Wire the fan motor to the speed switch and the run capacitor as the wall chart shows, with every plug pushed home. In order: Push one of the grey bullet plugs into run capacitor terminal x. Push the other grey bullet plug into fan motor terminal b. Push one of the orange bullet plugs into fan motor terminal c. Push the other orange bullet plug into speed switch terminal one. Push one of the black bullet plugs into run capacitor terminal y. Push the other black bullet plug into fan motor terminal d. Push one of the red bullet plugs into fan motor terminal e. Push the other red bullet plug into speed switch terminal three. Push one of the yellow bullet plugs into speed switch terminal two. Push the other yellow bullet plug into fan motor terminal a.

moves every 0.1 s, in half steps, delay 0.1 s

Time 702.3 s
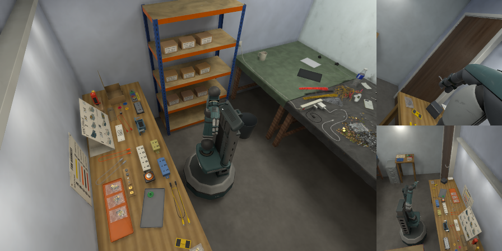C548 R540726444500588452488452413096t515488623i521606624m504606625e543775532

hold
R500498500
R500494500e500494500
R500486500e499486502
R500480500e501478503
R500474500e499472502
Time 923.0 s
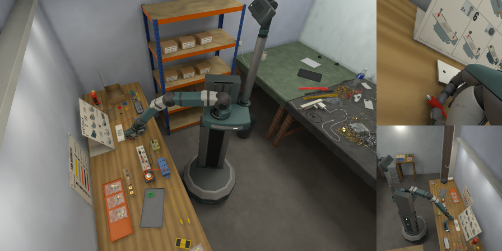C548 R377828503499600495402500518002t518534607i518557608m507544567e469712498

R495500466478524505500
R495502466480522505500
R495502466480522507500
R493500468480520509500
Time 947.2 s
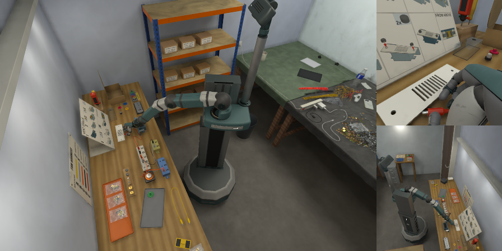C548 R364826518459583462433500574014t518527606i517568608m506543574e471725505

R500520500
R500512500
hold
hold
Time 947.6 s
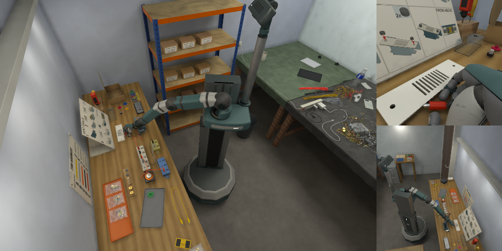C548 R364828518459583462433500574013t518527606i518567607m506543574e472729505

Rt500503501i500497501
Rt500505501i500496501
Ri500495500
Ri500495500
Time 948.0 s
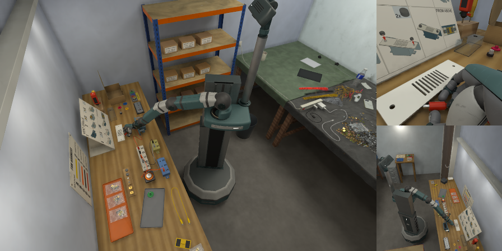C548 R364828518458583462433500574008t518530607i518564608m506543574e472729505

Ri500495500
Rt499502499i500495500
Rt499497499i501495500
Rt499497500i501495500
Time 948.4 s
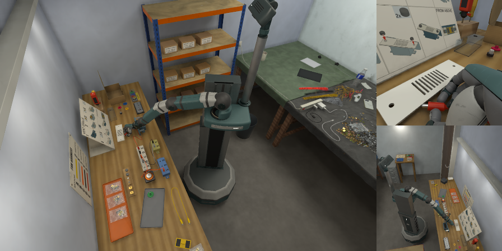C548 R364828518458583462433500574004t518531606i518559608m507543574e472729505

Rt500501499i500499499
Rt500505499i500498498m500500497
hold
Rm500500497
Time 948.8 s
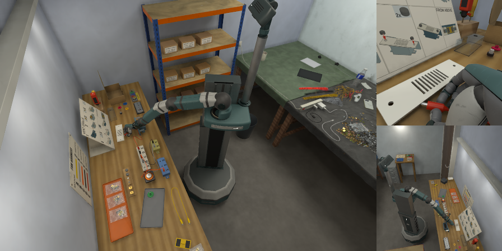C548 R364829517459583462433500574002t518533606i519557607m507543571e472729505

Rt499503499m500500497
Rm500500497
Rm500500497
Rt500503499i501497499m500500497
R500498500t500504499i501495499m500500497
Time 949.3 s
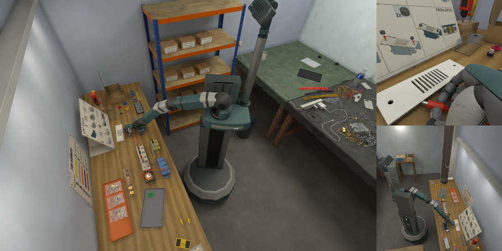C548 R364828517459583462433500574001t518534606i519557607m507543567e472729505

R500490500t500504498m500500497
R500482500m500501498
R500474500t499502499i500497499
R500472500i500498499m500501500
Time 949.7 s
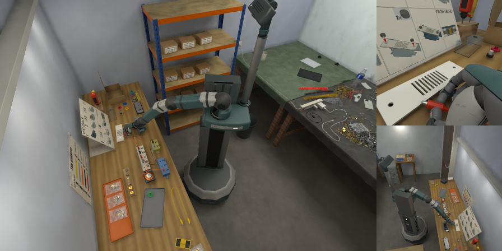C548 R364826518459583462433500574001t519534606i519557608m507544564e471724505

R500470500m500500502
R500478500
Rm500500502
hold
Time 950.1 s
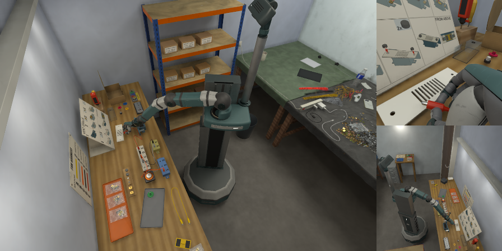C548 R364821518459583462433500574002t518534606i518557608m507544566e470719506

hold
R502482496502498500500
R506464490506494500500t500504498i501495497
R511450478512488500500t501506497i502493496m500500499
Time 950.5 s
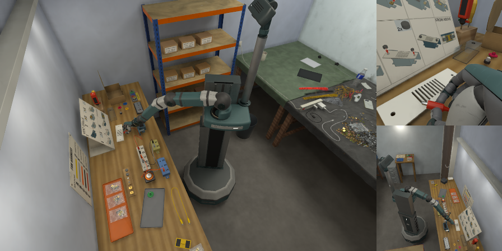C548 R364819517459583463432499573002t518534606i518557608m507544566e470714505

R517444467516482501500t501507497m500500498
R520442459520478503500i501493497m500500497
R524442455524474503500t500508496i500493497
R526444453526472501500t501510495i501491496
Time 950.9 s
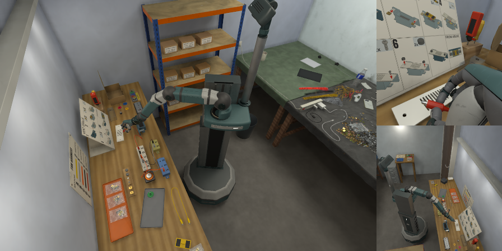C548 R368807511462587468423489562001t518534606i519556607m507544564e470698502

R526442451526472501500t501512494i502490495m500501499
R528444451526474503500t501513493i502489493
R528444451526474503500t501514492i502488492
R528444453526474503500t502516491i501486491
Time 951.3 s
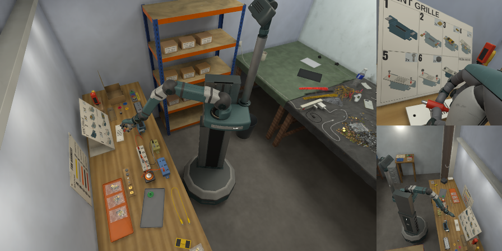C548 R375794500466592480411476539001t518534606i522556607m507545563e472683497

R528444453526474503500
R530446453526474505500
R532448453526474505500
R536456451526474505500
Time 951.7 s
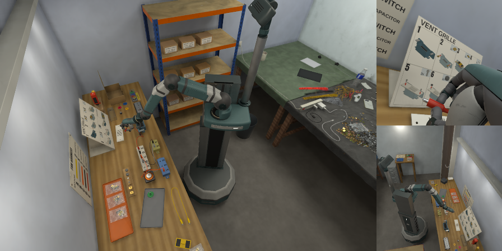C548 R380783492466593491407468519001t519535606i519556607m507545563e477671492

R538466451526474505500
R544480448526474505500
R548490446526474505500
R550498444526474507500t501514493i502488493
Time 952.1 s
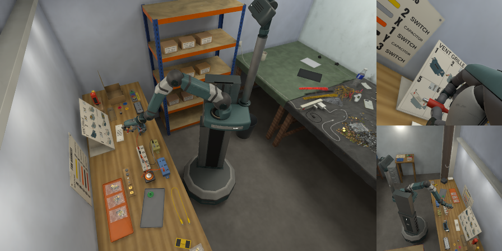C548 R390777481462592503408462491001t519535606i519556607m507545563e481663487

R552500444526474507500t502515492i503487492
R554502446526474507500t501511494i502490494
R554502448526474507500t501507496i500493496m500500499
R556502450524474509500
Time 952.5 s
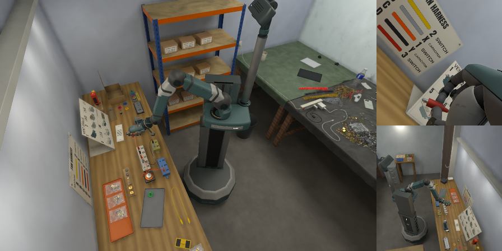C548 R401777471455588513414461466001t518535606i523555607m507545562e484660481

R558502452524474509500
R558504454526474511500t501508496
R558506456526474511500t501507497i501494497m500500501
R558514460526476511500i501494497
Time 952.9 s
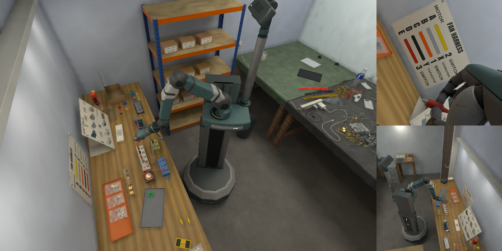C548 R412777463446582519424463446001t519534606i519556607m507545562e486658475

R559522462526476511500
R559530464526476513500
R559536466524476513500
R559540468524476513500
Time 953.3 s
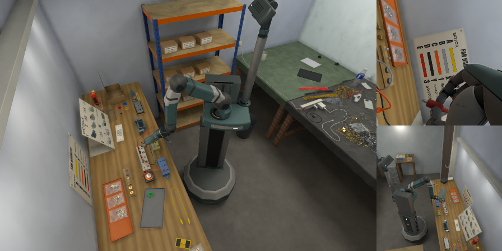C548 R424782455436573523439469427001t519534606i519556607m507545563e484663469

R559540470525476515500
R559540474525476515500
R557542476523478515500
R551546480519480515500
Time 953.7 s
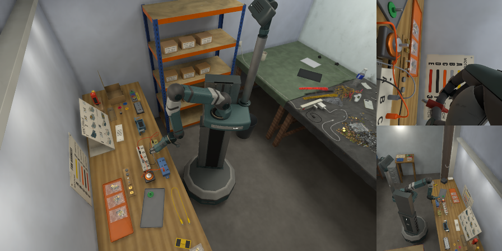C548 R436790449424561524455478413001t519534606i519556607m507545563e481674461

R543548484518484513500
R528554489512490508500
R514556493506494504500
R506552496
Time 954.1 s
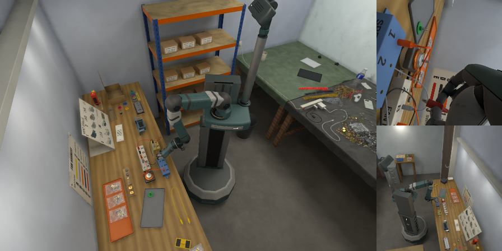C548 R443800446417552522466485407001t519534606i519556607m507545563e478689455

R504542500
R502524500
hold
hold
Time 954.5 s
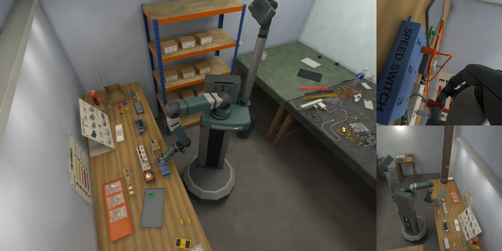C548 R444808446417552521467485407001t519534606i519556607m507545563e477695455

hold
R500504500508496506500
R500508500516492511500
R498514500518492513500
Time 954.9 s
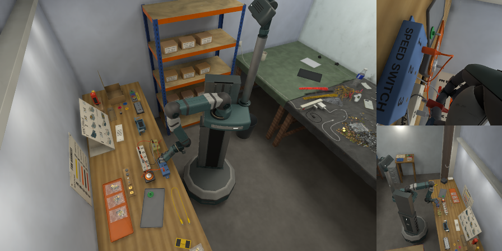C548 R444808446415547522470489405001t519534606i519556607m507545563e476697454

R498514500516492513500
R500516500512496508500
R500516500506498504500
R500514500
